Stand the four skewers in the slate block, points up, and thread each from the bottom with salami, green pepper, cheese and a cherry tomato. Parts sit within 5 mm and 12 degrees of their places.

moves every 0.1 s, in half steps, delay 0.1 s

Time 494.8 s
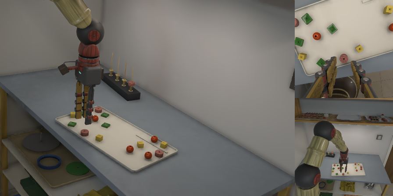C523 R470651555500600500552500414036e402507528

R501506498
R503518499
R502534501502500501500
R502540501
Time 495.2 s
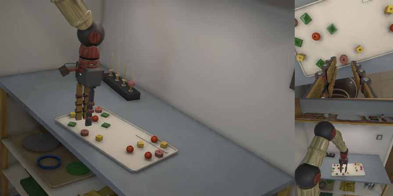C523 R471654555500600500552500415036e405509529

R500536500
R499524497
R499510497
hold
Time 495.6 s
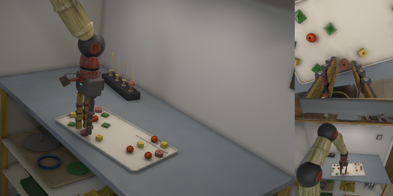C523 R471661556499600500552501414036e408512530

hold
R498496499500500500476
hold
hold
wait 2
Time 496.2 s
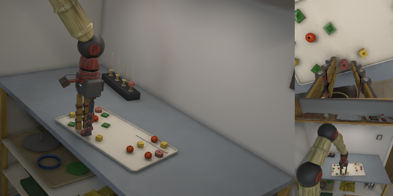C523 R471661556499600500552501414035e408512530

hold
hold
hold
hold
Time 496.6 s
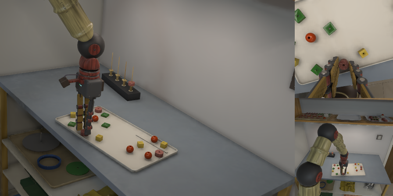C523 R471661556499600500552501414025e408512530

hold
hold
hold
R499490497
R498478499
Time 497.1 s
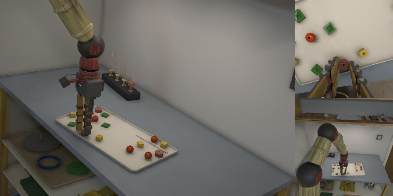C523 R471661556499600500552501414024e408511530

R499460502
R500446504
R503440514
R506446524500500500500
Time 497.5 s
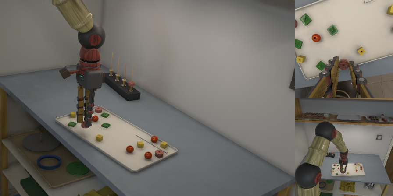C523 R471651557500600500552501415024e403507529

R506460522
R505476515
hold
R500494500
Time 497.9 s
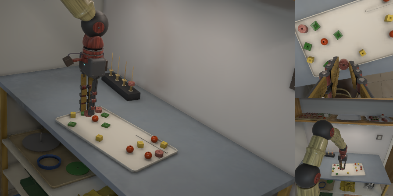C523 R473646561500600500552500415024e401506529

hold
hold
R508496501500502500500
R519494506500504500500
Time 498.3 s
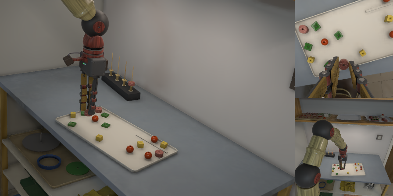C523 R473645561500600500551500414024e401506529

R537492515500508500500
R556488522502512501500
R574484530502518501500
R588482533501520498500
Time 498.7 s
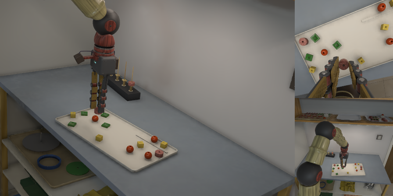C523 R485643566499600501543501410024e409510532

R595480538501522498500
R596480540501522498500
R592478545501524498500
R589478553501526498500
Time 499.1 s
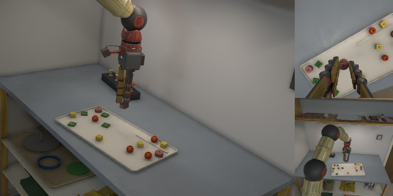C523 R505640575499600500528501404024e421519538

R583476561501528498500
R574476568501530498500
R561472578501532498500
R548470586501532498500
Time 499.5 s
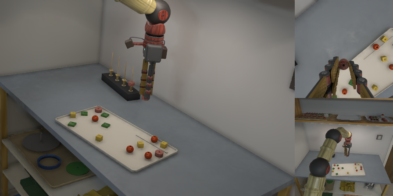C523 R522635590499600500506500400024e432532546

R529470595501534498500
R510472599503534499500
R490472601503532499500
R473472599503530499500
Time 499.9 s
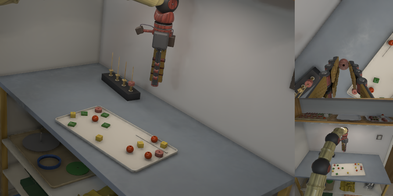C523 R525630611499600500481500402024e435543557

R460474594501528498500
R451476590500526500500
R444478587502524501500
R439480583502522501500
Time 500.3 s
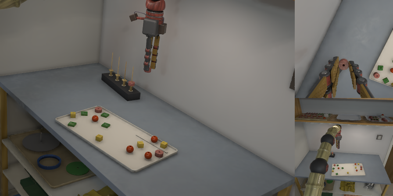C523 R516625631500600500462500408024e431547568

R438480581502518501500
R438478579500512500500
R446482567500506500500
R455486553
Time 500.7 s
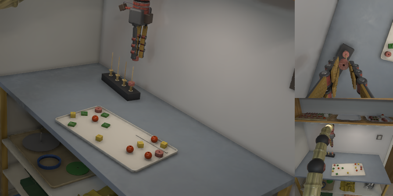C523 R503622649501600499453500412024e425549577

R470490533
R482492519
R489494506
R494494500
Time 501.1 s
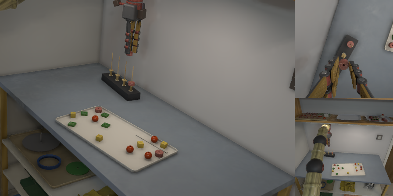C523 R499621655500600500453500412024e424551580

hold
hold
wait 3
R496498494
hold
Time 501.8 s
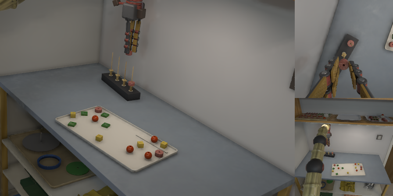C523 R499620655500600500453500412024e424551580

hold
hold
R494504498
R492514499
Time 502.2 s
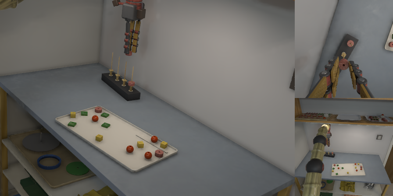C523 R499621654500600500453500412024e423550580

R491524501
R493528501500502500500
R494526498
R497522497
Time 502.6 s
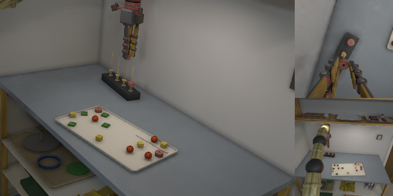C523 R497627655500600499452499412024e423551580

R498518495
R498522495
R498540495
R497560497
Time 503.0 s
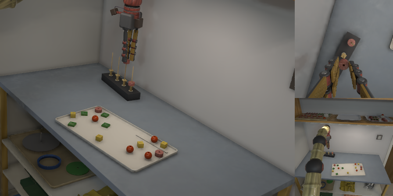C523 R497632655500600500452500412024e423552580

R497572497
R497570497
R498558495
R496546494
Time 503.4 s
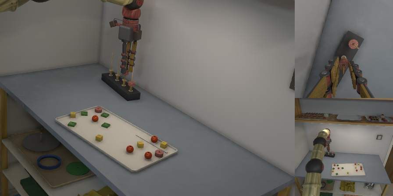C523 R497645655500600500452500412024e424556582

R496534494
R496524494500500500512
R498510495
R498504495
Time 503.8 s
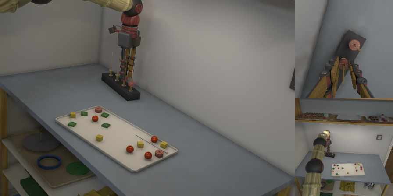C523 R497649655500600500452500412024e424557582

R498500495
R498498495
hold
hold
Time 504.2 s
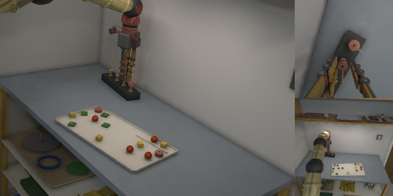C523 R497649655500600500452500412036e424557582

R497492497
hold
hold
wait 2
R499486497
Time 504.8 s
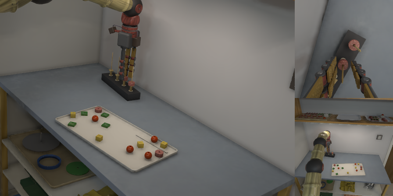C523 R497649655500600500452500412036e424556582

R499474497
R499452497
R497434497
R497416497
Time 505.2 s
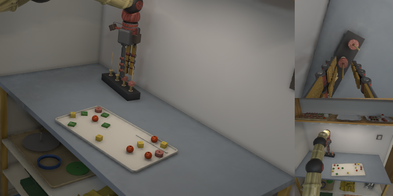C523 R497642655500600500452500412036e423553581

R498414495
R491428490
R483452484500498500496
R469486475
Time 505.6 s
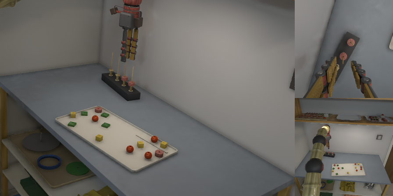C523 R496627654500600500453500412036e421547579

R464512462500496496500
R469530438500494494500
R479534416500492494500
R499534400500492496500
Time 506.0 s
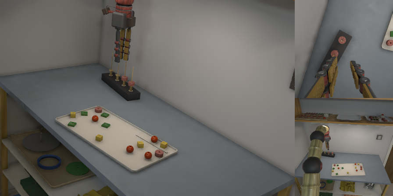C523 R490631645503600500456502410032e415532570

R513528397499494497500
R524524396499496497500
R528520397497496497500
R531518396497496497500
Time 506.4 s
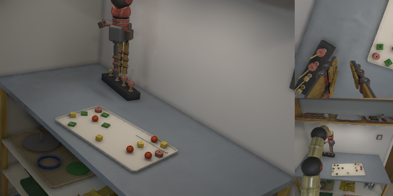C523 R493637623506600500460503408032e415525559

R534516397499496497500
R537516396499496497500
R541512398497496497500
R543512399497496497500
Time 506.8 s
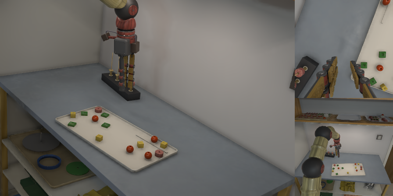C523 R501642601508600500463503407032e418522549

R542512400497496497500
R542512400497494497500
R542512400497494497500
R543512399497496497500
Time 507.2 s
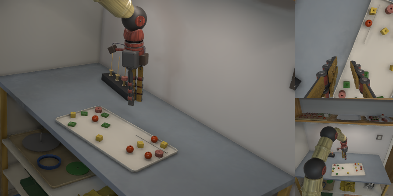C523 R510645580510599499467502406032e422522540

R543512399497496497500
R543512399497494497500
R542512400497494497500
R542512400497496497500
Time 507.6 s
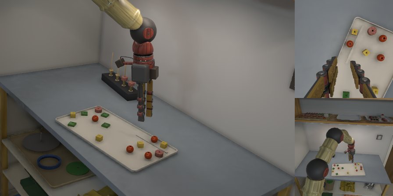C523 R519648559512599498470501405032e427524531

R540512404497496497500
R535510417497496497500
R528506434497496497500
R518504454
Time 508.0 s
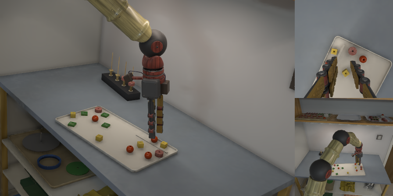C523 R528651540513599497473501404032e431526524

R509500471
R503498488499500497500
hold
hold
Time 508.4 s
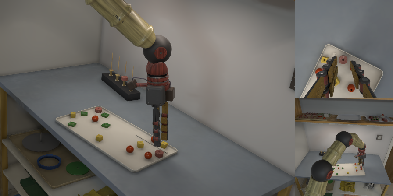C523 R530652534515599496474500403032e432527522

hold
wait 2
R499496504
hold
R499496504
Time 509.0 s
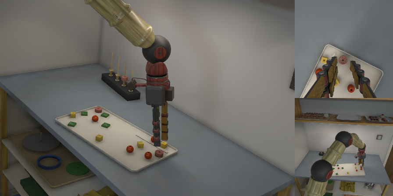C523 R530652535515599496474500403032e432527522

hold
hold
R500506500
R501518498
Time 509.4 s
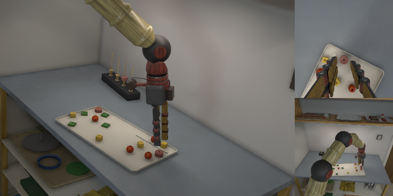C523 R530653535515599496474500403032e432527522

R501534498
R500540500
R498536499
R498522499
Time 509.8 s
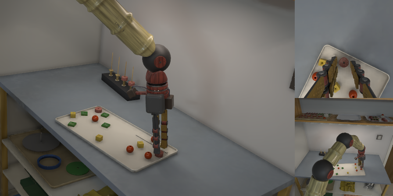C523 R531661535514599496474500403032e435532523

R498508499
hold
hold
R497496501500500500480
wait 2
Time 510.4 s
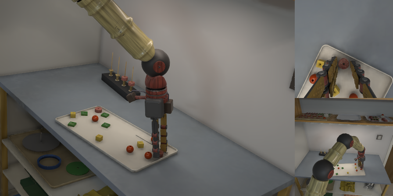C523 R530663535515599496474500403032e436532523

hold
hold
hold
hold
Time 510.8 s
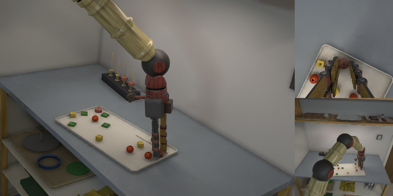C523 R530663535515599496474500403024e436532523

hold
hold
hold
R498488499
R498478499
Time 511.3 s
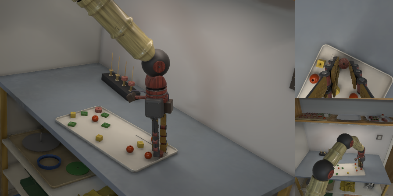C523 R530663535515599496474500403024e436532523

R499458504
R495444507
R493440517
R490448526
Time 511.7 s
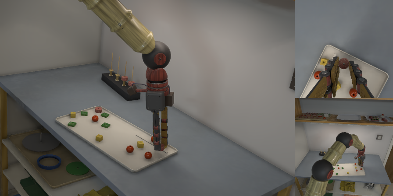C523 R530654536515599496474500403024e432527523

R490460524
R494474515
R496488505
R499494502
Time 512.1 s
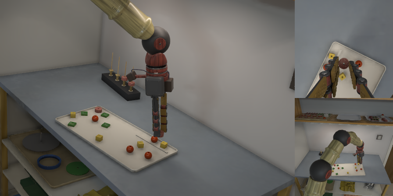C523 R529647540515599496474500403024e430525524

hold
hold
R493494508500498500500
R486494520500496500500
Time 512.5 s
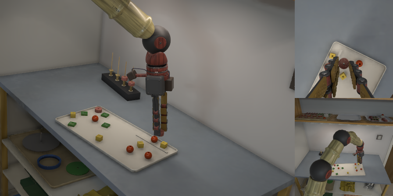C523 R529647541514599496474500403024e429525525

R478490539500494500500
R468488558500494500500
R459484576500492500500
R449484590500488500500
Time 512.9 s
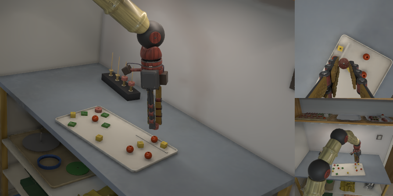C523 R523645553515599497479500402024e425522530

R447482595500486500500
R446484597502488501500
R446484597502488501500
R447484595502488501500
